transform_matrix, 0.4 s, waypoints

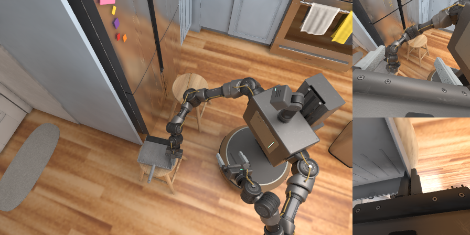R 632 -153 477, 35 45 -82, -79 62 0, 3. L 396 61 1018, -10 -91 -40, -92 24 -32, 110. Camera 710 279 2205, -13 -39 -91, -91 41 -5
right matrix: -0.508 -0.787 0.351 0.632 -0.644 0.617 0.452 -0.153 -0.573 0.003 -0.820 0.477; gripper: 0.003
left matrix: -0.383 -0.918 -0.097 0.396 -0.335 0.236 -0.912 0.061 0.861 -0.317 -0.398 1.018; gripper: 0.110

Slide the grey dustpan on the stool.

right matrix: -0.212 -0.967 0.145 0.591 -0.791 0.256 0.556 -0.183 -0.574 0.003 -0.819 0.478; gripper: 0.000
left matrix: -0.384 -0.918 -0.097 0.395 -0.335 0.236 -0.912 0.060 0.861 -0.318 -0.398 1.018
